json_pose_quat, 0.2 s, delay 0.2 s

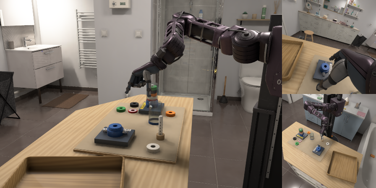R 315 -462 1033, 40 4 -92, 9 -100 0, 53, tips 13 -6 104, 13 82 106, 5 36 62, -8 34 55, -18 32 50. Base. Camera 1010 12 1282, -80 -53 -29, -55 83 0
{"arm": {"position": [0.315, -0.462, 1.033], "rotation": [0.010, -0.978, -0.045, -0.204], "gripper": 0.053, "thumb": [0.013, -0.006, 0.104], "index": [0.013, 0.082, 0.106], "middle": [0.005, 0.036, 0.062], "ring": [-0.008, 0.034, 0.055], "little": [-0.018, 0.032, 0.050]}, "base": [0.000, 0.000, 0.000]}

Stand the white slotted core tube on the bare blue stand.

{"arm": {"position": [0.302, -0.453, 1.026], "rotation": [-0.010, -0.977, 0.086, -0.194], "gripper": 0.027, "thumb": [0.013, 0.014, 0.105], "index": [0.013, 0.065, 0.105], "middle": [0.006, 0.036, 0.062]}}
